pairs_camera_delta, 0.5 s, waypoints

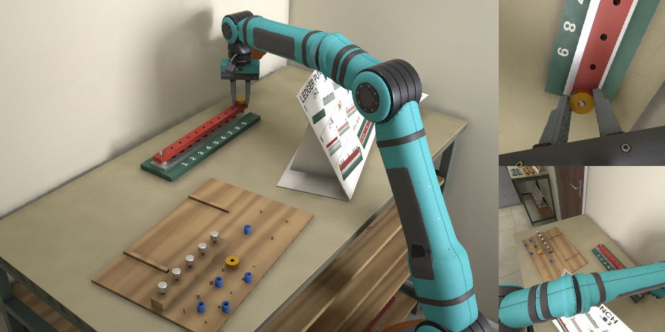R -26 -203 1771, 1 84 55, -100 -4 6, 29. Base. Camera 878, 0 -83 -55

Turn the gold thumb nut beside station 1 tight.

position x=+0 y=+0 z=+1 rotation rx=+0.3 ry=+34.6 rz=+23.0 grip=-29 | base forward=+0 left=+0 turn_left=+0.0
